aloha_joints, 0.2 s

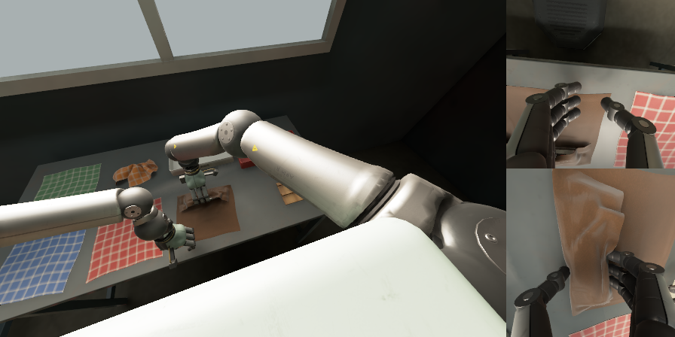R joints 87 -23 -146 44 -45 46 -8, 532 89 850, -23 1 -97, -97 0 23, 55, tips 0 -41 145, 23 32 146, 0 32 147, -23 32 147. L joints 78 43 -112 126 -70 -25 80, 340 186 866, 0 0 -100, 0 100 0, 30, tips 0 25 145, 23 -23 147, 0 -23 147, -23 -22 147. Torso joints 826. Base. Head -18 54. Camera 125 -20 1543, 56 -18 -81, -31 -95 0
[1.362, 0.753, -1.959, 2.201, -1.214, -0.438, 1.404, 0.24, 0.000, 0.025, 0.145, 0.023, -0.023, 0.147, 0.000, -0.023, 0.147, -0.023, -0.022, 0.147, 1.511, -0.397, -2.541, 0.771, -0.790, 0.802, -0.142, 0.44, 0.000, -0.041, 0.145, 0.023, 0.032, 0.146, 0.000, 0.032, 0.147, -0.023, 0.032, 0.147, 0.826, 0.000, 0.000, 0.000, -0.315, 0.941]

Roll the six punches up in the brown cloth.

[1.362, 0.753, -1.958, 2.200, -1.214, -0.437, 1.403, 0.24, 0.000, 0.025, 0.145, 0.023, -0.023, 0.147, 0.000, -0.023, 0.147, -0.023, -0.023, 0.146, 1.509, -0.400, -2.542, 0.764, -0.793, 0.799, -0.136, 0.31, 0.000, -0.036, 0.145, 0.023, 0.028, 0.146, 0.000, 0.029, 0.147, -0.023, 0.028, 0.147, 0.826, 0.000, 0.000, 0.000, -0.316, 0.941]
